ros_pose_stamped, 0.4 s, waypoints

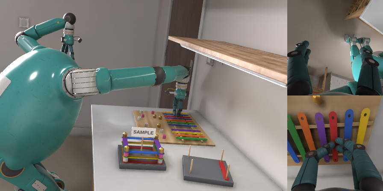R 692 -146 35, 0 0 -100, 47 88 0, 0, tips 0 -9 145, 12 9 147, -12 9 146. L 264 390 236, 0 -1 -100, 0 -100 1, 126, tips 0 75 145, 12 -74 147, -12 -74 147. Base. Camera -433 -1338 537, 58 78 -25, 82 -57 11
right_pose: {position: {x: 0.6924, y: -0.1457, z: 0.0351}, orientation: {x: -0.242, y: -0.970, z: 0.001, w: 0.000}}
right_gripper: {position: 0.0004}
right_thumb: {thumb_x: 0.0000, thumb_y: -0.0089, thumb_z: 0.1454}
right_index: {index_x: 0.0115, index_y: 0.0086, index_z: 0.1466}
right_middle: {middle_x: -0.0115, middle_y: 0.0086, middle_z: 0.1465}
left_pose: {position: {x: 0.2644, y: 0.3902, z: 0.2357}, orientation: {x: 1.000, y: -0.001, z: -0.001, w: 0.005}}
left_gripper: {position: 0.1261}
left_thumb: {thumb_x: 0.0000, thumb_y: 0.0751, thumb_z: 0.1454}
left_index: {index_x: 0.0115, index_y: -0.0740, index_z: 0.1466}
left_middle: {middle_x: -0.0115, middle_y: -0.0740, middle_z: 0.1466}
base: {forward: 0.0000, left: 0.0000, turn_left: 0.000}

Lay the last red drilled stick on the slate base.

right_pose: {position: {x: 0.6835, y: -0.1587, z: 0.0632}, orientation: {x: -0.247, y: -0.969, z: 0.002, w: 0.000}}
right_thumb: {thumb_x: 0.0000, thumb_y: 0.0053, thumb_z: 0.1376}
right_index: {index_x: 0.0115, index_y: -0.0035, index_z: 0.1410}
right_middle: {middle_x: -0.0115, middle_y: -0.0027, middle_z: 0.1408}
left_pose: {position: {x: 0.2645, y: 0.3896, z: 0.2358}, orientation: {x: 1.000, y: 0.000, z: 0.000, w: 0.000}}
base: {forward: 0.0004, left: 0.0001, turn_left: 0.001}
